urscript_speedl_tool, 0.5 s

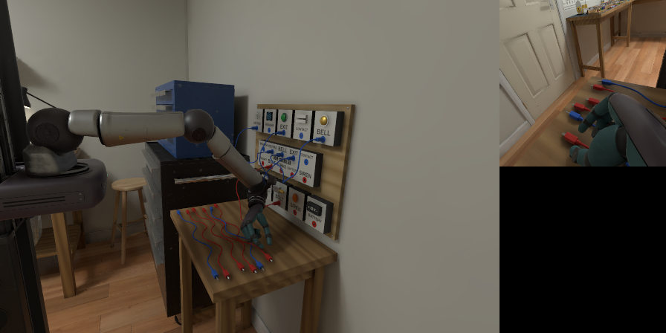R 63 417 719, 48 69 -54, -74 -1 -67, 11, tips 14 28 125, 15 65 125, 6 44 74, -10 40 66, -21 39 59. Base. Camera 456, 1 23 97, 100 -4 0

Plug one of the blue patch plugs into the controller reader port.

speedl(in_tool([-0.002, 0.018, 0.052, 0.00, 0.00, 0.00]), a=5)
rq_move(226)
set_thumb([0.000, 0.000, 0.000])
set_index([0.000, 0.000, 0.000])
set_middle([0.000, 0.000, 0.000])
set_ring([0.000, 0.000, 0.000])
set_little([0.000, 0.000, 0.000])
set_base([0.000, 0.000, 0.000])
